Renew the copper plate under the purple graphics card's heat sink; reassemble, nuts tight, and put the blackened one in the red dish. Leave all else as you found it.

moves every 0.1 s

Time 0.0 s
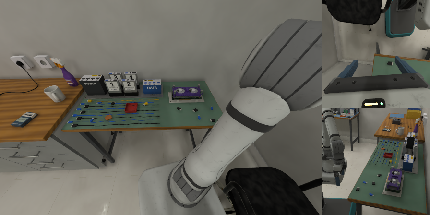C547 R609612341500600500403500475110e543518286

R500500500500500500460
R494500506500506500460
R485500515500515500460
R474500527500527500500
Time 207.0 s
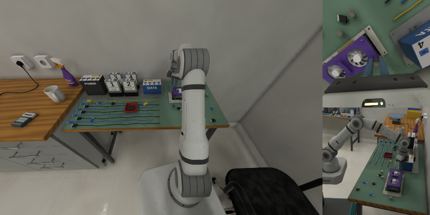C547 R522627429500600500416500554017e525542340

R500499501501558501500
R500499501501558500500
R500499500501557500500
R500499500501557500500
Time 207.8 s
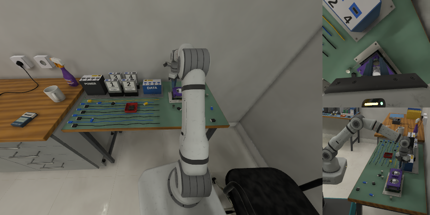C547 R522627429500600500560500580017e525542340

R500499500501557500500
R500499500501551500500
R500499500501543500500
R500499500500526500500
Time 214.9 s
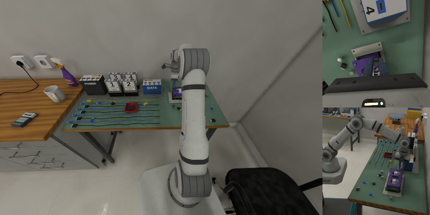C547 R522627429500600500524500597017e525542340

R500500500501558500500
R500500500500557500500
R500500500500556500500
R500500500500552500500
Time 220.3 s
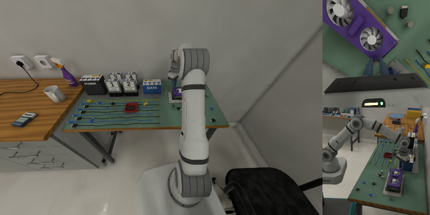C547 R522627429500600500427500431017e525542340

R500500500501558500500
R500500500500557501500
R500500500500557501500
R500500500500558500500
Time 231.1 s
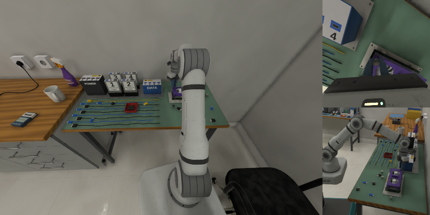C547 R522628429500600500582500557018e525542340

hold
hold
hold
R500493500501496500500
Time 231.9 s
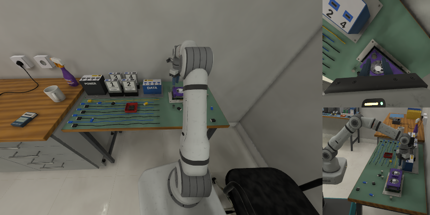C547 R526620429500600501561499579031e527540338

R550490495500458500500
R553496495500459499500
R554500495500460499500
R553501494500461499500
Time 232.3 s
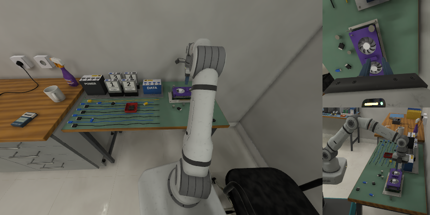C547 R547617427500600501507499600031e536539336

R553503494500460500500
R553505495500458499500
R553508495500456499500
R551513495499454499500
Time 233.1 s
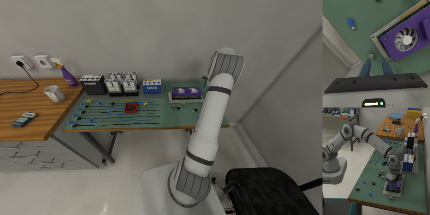C547 R588629423500600501406500534031e555547340

R514533499500465499500
R505523499500478499500
hold
hold
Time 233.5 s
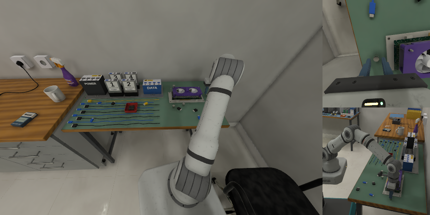C547 R592639423500600500400500500031e557550342

R500499500
hold
R500504500
R500510500
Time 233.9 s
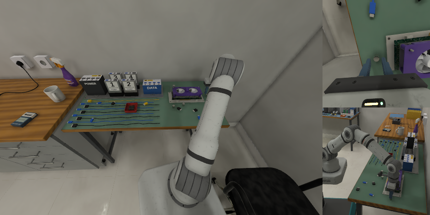C547 R592640423500600500400500500031e557551342

R499514500
R500514500
R500509500
R500504499
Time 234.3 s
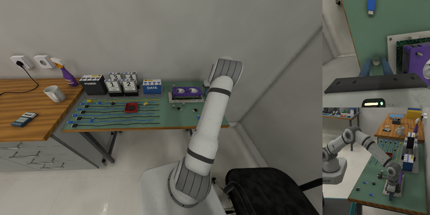C547 R592645423500600500400500500031e558552343

hold
R500500500
hold
R500500500500500500469
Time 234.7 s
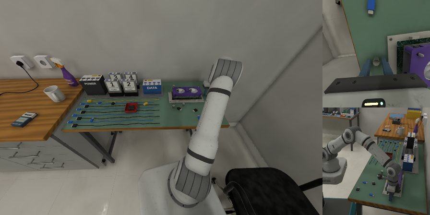C547 R592645423500600500400500500031e558552343

hold
hold
hold
hold
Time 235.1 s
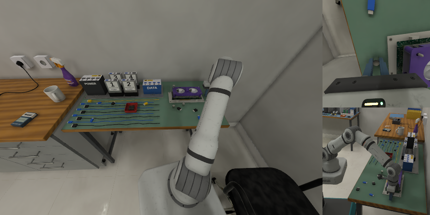C547 R592645423500600500400500500017e558552343

hold
R500493500500494500500
R500481500500485500500
R500466500500473500500
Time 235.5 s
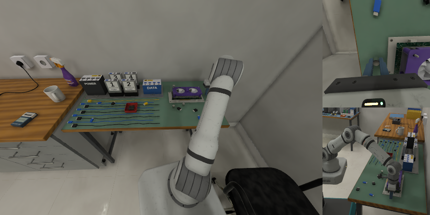C547 R592641423500600500401500486017e557551342

R499454499500462500500
R496447498500453500500
R493445497500449500500
R488449494500447500500
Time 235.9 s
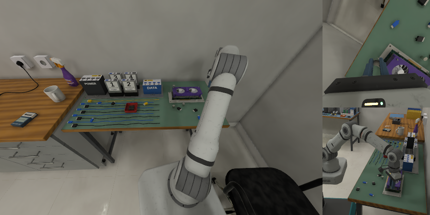C547 R590619422500600501431501428017e555545338

R482456491500446500500
R472470486500447500500
R462487480500449500500
R463509482500451500500
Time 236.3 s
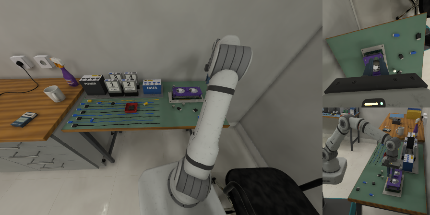C547 R577609415500600501498501400017e548536330

R477530488500452500500
R491541495499457500500
R498537499499467500500
R499524500500471500500
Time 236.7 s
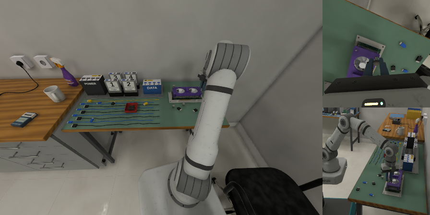C547 R573624413500600500551500414017e546535329

R500514500501467500500
R500508500501465500500
R500506499500467500500
R500506500500476500500
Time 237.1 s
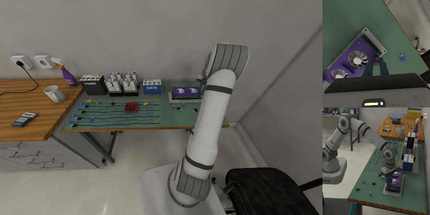C547 R573627413500600500585501447017e546536330

R500502501500488500500
hold
hold
R500500501500517500500
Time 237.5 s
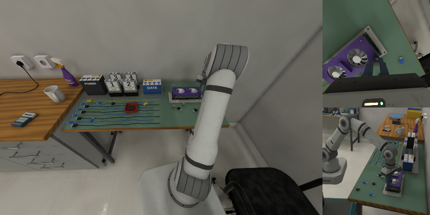C547 R573627413500600501587501450017e546536330

R500500501500534500500
R500500501500548500500
R500500501500554500500
R500500501500558500500
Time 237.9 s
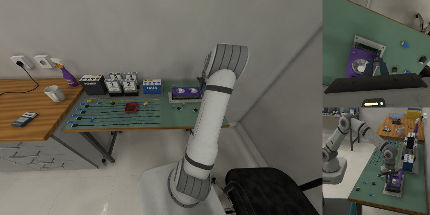C547 R573628413500600501536501407017e546536330

R500500501500558500500
R500500501500559500500
R500500501500559500500
R500500501500559500500
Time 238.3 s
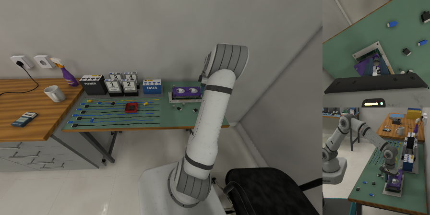C547 R573628413500600501456501410017e546536330

R500500501500558500500
R500500501501558500500
R500500501501558500500
R500500501500559501500
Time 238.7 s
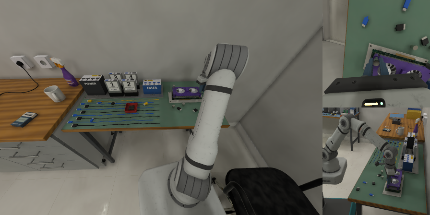C547 R573628413500600500404501470017e546536330

R500500501500558501500
R500500501501558500500
R500500501501558500500
R500500501501558500500
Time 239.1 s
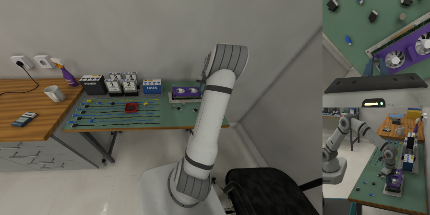C547 R573628413500600500413500550017e546536330

R500500501501557500500
R500500501501557501500
R500500501501558501500
R500500501501558500500
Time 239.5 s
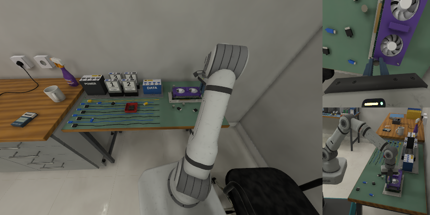C547 R573628413500600500477500597017e546536330

R500500501501558500500
R500500501501557500500
R500500501501557500500
R500500501501558500500
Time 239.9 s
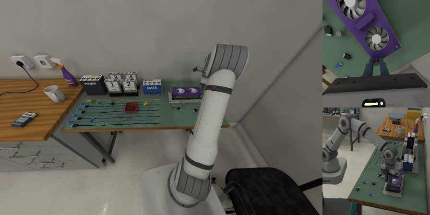C547 R573628413500600500555500583017e546536330

R500500501501558500500
R500500501501558500500
R500500501501556500500
R500500501501551500500
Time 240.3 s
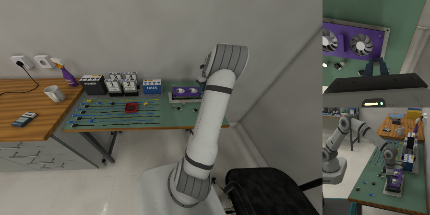C547 R573628413500600500598500518017e546536330

R500500501501543500500
R500500501501526500500
R500500501501510500500
hold
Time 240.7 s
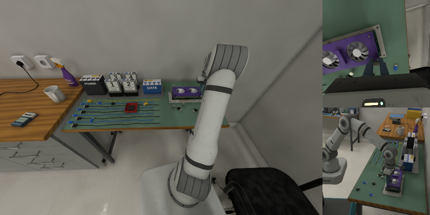C547 R573628413500600501599500486017e546536330

R500500501500500500500
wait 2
R500500500500498500510
R500500500500494500509
R500500500500481500500
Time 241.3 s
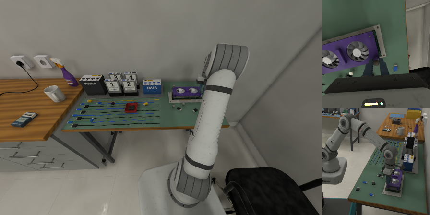C547 R573628413500600501599500489022e546536330

R500500500500466500500
R500500500500453500500
R500500500500446500500
R500500500500443500500
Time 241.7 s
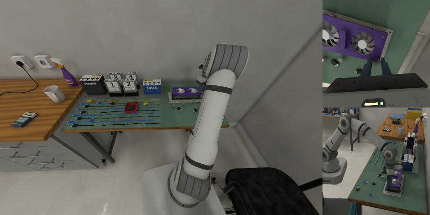C547 R573628413500600500588500547026e546536330

R500499500500443500500
R500499500500443500500
R500499500500442500500
R500500500500442500500
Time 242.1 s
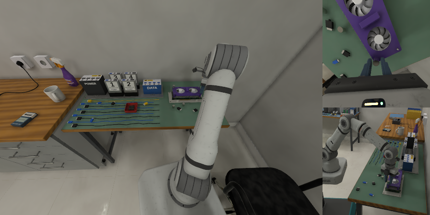C547 R573628413500600500526500597026e546536330

R500500500500442500500
R500500499500442500500
R500499499500442500500
R500499500500443500500
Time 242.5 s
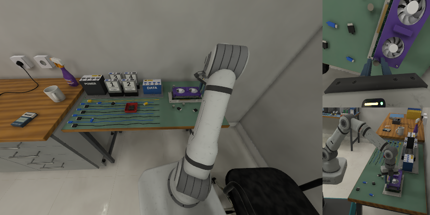C547 R573628413500600501447500585026e546536330

R500500500500443500500
R500500500500442500500
R500500500500442500500
R500499500500442499500
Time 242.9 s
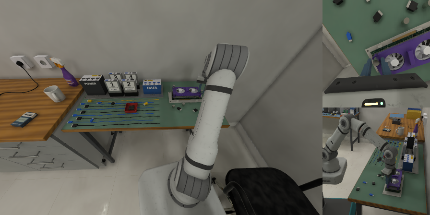C547 R573628413500600501402500519026e546536330

R500500500500442499500
R500499500500442500500
R500500500500443500500
R501500500500443500500
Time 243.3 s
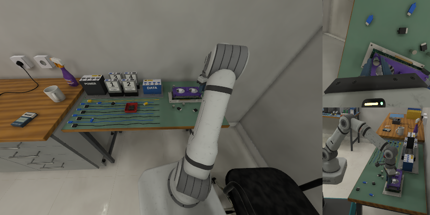C547 R573628413500600501419500441026e546536330

R500499499500442500500
R500499500500442500500
R500500500500443500500
R500500500500449499500
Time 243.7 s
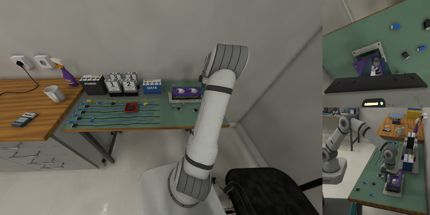C547 R573627413500600501488501401026e546536330

R500500500500457500500
R500499500500474500500
R500500500500490500500
hold
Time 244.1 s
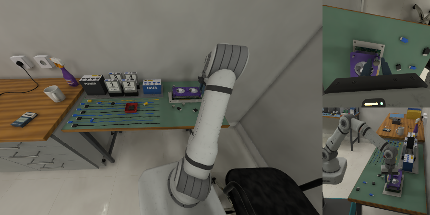C547 R573627413500600500528500404026e546536330

hold
R500500500500501500474
R500500500500505500500
R500499499500518500500
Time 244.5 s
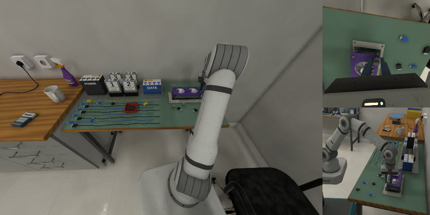C547 R573627413500600500523500403019e546536330

R500499499500534500500
R500499500501547500500
R500499500501554500500
R500499500500557500500
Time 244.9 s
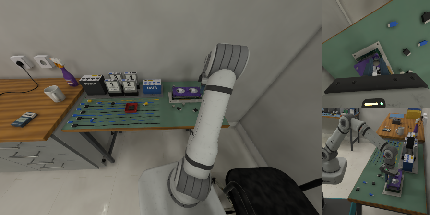C547 R573627413500600501457501410017e546536330

R500499500500557500500
R500499500500557501500
R500499500500558501500
R500499500500558500500
